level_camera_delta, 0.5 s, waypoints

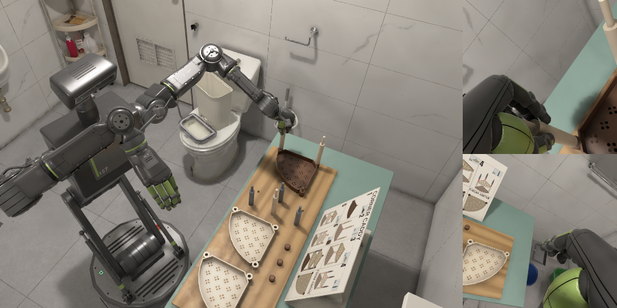R -184 846 624, 0 100 0, 72 0 -70, 96, tips 15 -12 123, 21 106 124, 4 106 125, -13 107 122, -28 104 102. L 234 1181 1180, 0 100 2, -79 1 -61, 12, tips 16 -32 124, 21 -57 126, 4 -61 125, -12 -54 122, -28 -56 109. Base. Camera 1338, 0 75 66, 100 0 0

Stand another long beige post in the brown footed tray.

R500500500 L499513501500500500488t499491498i499506498m500504498r500500500l500499500 B500500500
